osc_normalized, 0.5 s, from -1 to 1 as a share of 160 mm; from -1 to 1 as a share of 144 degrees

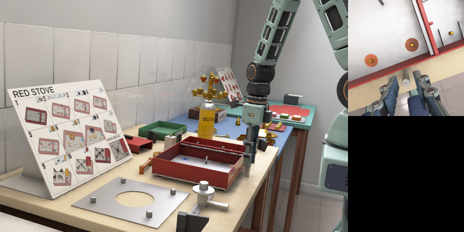R 313 -161 884, 1 -1 -100, -9 -100 1, 31. Base. Camera 118 1029 1236, 36 -91 -19, -92 -38 8

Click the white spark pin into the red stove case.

[0.001, -0.001, -0.035, 0.000, 0.000, 0.000, 1.00, 0.000, 0.000, 0.000]
